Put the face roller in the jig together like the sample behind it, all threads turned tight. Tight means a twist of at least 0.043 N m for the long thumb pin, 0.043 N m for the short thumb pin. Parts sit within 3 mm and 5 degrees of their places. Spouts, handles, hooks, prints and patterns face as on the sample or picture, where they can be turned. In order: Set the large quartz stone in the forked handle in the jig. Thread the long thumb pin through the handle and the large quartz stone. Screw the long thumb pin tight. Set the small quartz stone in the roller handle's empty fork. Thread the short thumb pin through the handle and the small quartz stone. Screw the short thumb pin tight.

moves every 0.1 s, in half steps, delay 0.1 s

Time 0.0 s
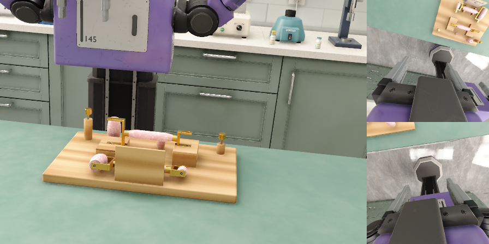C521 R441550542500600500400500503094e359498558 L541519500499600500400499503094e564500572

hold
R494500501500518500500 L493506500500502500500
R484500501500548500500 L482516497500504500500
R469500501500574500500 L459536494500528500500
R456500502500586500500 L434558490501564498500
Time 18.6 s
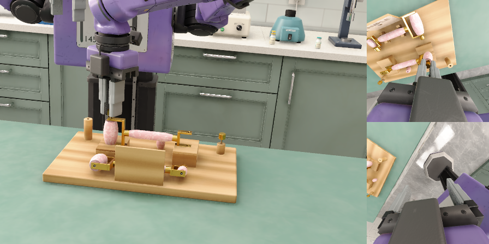C521 R431550542500600500433500574094e351500565 L468586474500600500417500556013e532521529

L500508500
hold
L500500500
hold
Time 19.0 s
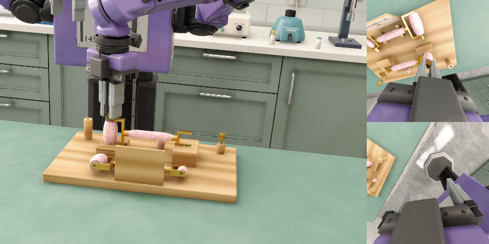C521 R431550542500600500433500574094e351500565 L468586475500600499417500556013e532521529

hold
hold
hold
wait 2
Le487476508
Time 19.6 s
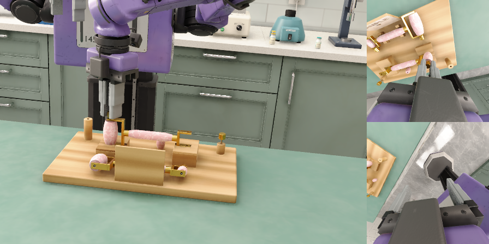C521 R431550542500600500433500574094e351500565 L468586475500600500417500556013e532521529

Le472452517
L500502503501500498500e459436524
Le451434528
Le443436532
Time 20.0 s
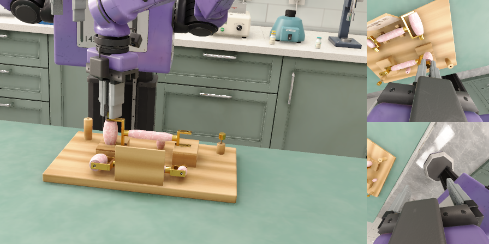C521 R431550542500600500433500574094e351500565 L468586475500600500418500557013e526512532

Le437442533
Le432448534
Le428454536
Le422460536
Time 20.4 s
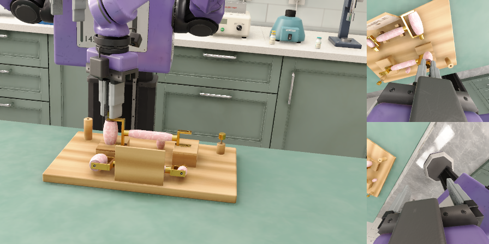C521 R431550542500600500433500574094e351500565 L468586475500600500418500557013e515503538

L501502498500512500500e433472529
L501502498500540500500
L501502498500574500500
L501502498500608500500
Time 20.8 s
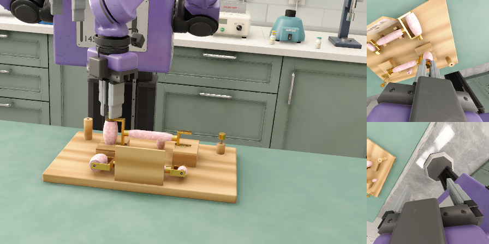C521 R431550542500600500433500574094e351500565 L468586475500600500430500571013e508500541

L501502498500628500500e530512487
L500502500500640500500
L500502500500644500500
L500502500502644501500
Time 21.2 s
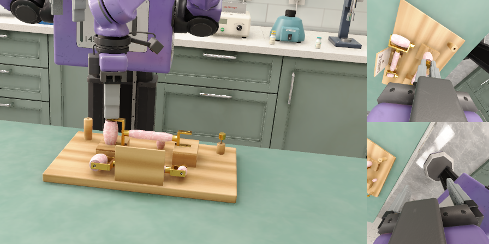C521 R431550542500600500433500574094e351500565 L469586475501600500500500600013e513502539

L500502500502644501500e529516485
L500502500502644501500
L502502501500646500500
L502502501500646500500
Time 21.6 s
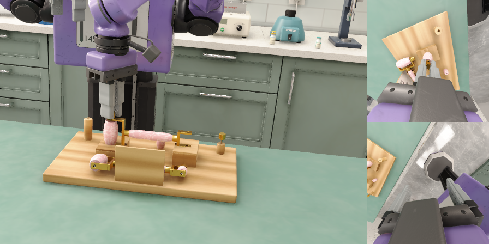C521 R431550542500600500433500574094e351499565 L469586474500600500574500567013e518504537

L502502501500644500500
L502502501503644500500e517516490
L500502500503644500500
L500502500503644500500
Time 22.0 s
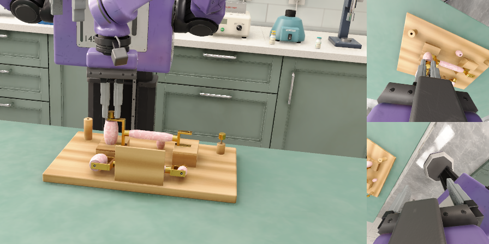C521 R431550542500600500433500574094e351500565 L469586475500600500599500489013e521507535

L500502500500644500500
L500502500500644500500
L501502498502646501500e513514492
L501502498502646501500
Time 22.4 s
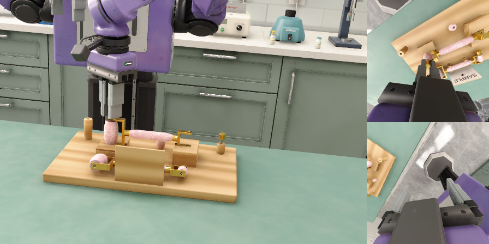C521 R431550542500600500433500574094e351500565 L469586475500600500548500412013e524510534

L501502498502644501500
L501502498500644500500
L501502498500644500500
L501502498500644500500
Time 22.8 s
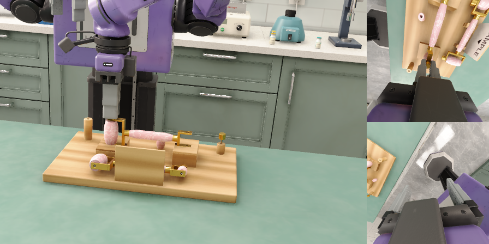C521 R431550542500600500433500574094e351500565 L468586475500600500477500403013e526512533

L501502498500644500500e507508498
L501502498500644500500
L501502498500644500500
L501500498500644500500
